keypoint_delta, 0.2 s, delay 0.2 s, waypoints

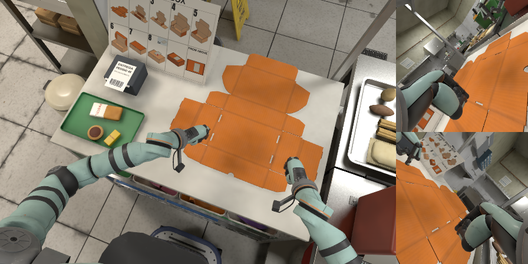R 255 860 231, 0 95 30, 3 -30 95, 0, tips 18 37 68, 15 40 105, 5 37 62. L 6 897 346, 27 94 19, -78 33 -53, 0, tips 18 -37 67, 14 -41 105, 5 -37 62. Base. Camera 978, -2 93 38, 100 2 0

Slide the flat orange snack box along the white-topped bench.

R486566511501497510499495510t500500500i500500500m500499500 L499524501502500498502500498t500500500i500500500m500501500 B500500500
